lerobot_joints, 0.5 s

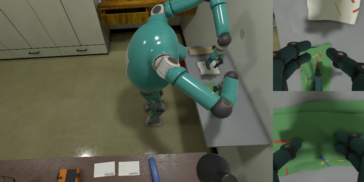R joints 73 68 -77 112 -98 76 -33, 408 -248 855, -1 -2 -100, 6 -100 2, 56, tips 0 -37 145, 12 36 146, -12 36 146. L joints 126 26 -107 97 -64 58 84, 394 -60 971, 6 -2 -100, 100 1 6, 24, tips 0 21 145, 12 -20 147, -12 -20 146. Torso joints 482. Base. Camera -124 -782 1840, -3 53 -85, 100 -2 -5
{"right_j1.pos": 73.3, "right_j2.pos": 68.3, "right_j3.pos": -76.6, "right_j4.pos": 112.3, "right_j5.pos": -98.5, "right_j6.pos": 76.5, "right_j7.pos": -32.8, "right_grip.pos": 44, "right_thumb_x.pos": 0.0, "right_thumb_y.pos": -36.8, "right_thumb_z.pos": 145.3, "right_index_x.pos": 11.5, "right_index_y.pos": 35.8, "right_index_z.pos": 146.2, "right_middle_x.pos": -11.5, "right_middle_y.pos": 35.8, "right_middle_z.pos": 146.4, "left_j1.pos": 126.2, "left_j2.pos": 26.0, "left_j3.pos": -107.3, "left_j4.pos": 96.8, "left_j5.pos": -64.2, "left_j6.pos": 57.5, "left_j7.pos": 84.4, "left_grip.pos": 19, "left_thumb_x.pos": 0.0, "left_thumb_y.pos": 21.3, "left_thumb_z.pos": 145.5, "left_index_x.pos": 11.5, "left_index_y.pos": -20.1, "left_index_z.pos": 146.7, "left_middle_x.pos": -11.5, "left_middle_y.pos": -19.7, "left_middle_z.pos": 146.5, "t1.pos": 481.7, "forward.pos": 0.0, "left.pos": 0.0, "turn_left.pos": 0.0}

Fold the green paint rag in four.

{"right_j1.pos": 72.6, "right_j2.pos": 67.8, "right_j3.pos": -77.0, "right_j4.pos": 111.8, "right_j5.pos": -99.4, "right_j6.pos": 75.8, "right_j7.pos": -32.8, "right_grip.pos": 44, "right_thumb_x.pos": 0.0, "right_thumb_y.pos": -37.1, "right_thumb_z.pos": 145.3, "right_index_x.pos": 11.5, "right_index_y.pos": 36.0, "right_index_z.pos": 146.2, "right_middle_x.pos": -11.5, "right_middle_y.pos": 36.1, "right_middle_z.pos": 146.4, "left_j1.pos": 126.2, "left_j2.pos": 25.9, "left_j3.pos": -107.3, "left_j4.pos": 96.8, "left_j5.pos": -64.2, "left_j6.pos": 57.5, "left_j7.pos": 84.4, "left_grip.pos": 19, "left_thumb_x.pos": 0.0, "left_thumb_y.pos": 22.3, "left_thumb_z.pos": 145.8, "left_index_x.pos": 11.5, "left_index_y.pos": -20.4, "left_index_z.pos": 146.7, "left_middle_x.pos": -11.5, "left_middle_y.pos": -19.2, "left_middle_z.pos": 147.0, "t1.pos": 481.7, "forward.pos": 0.0, "left.pos": 0.0, "turn_left.pos": 0.0}
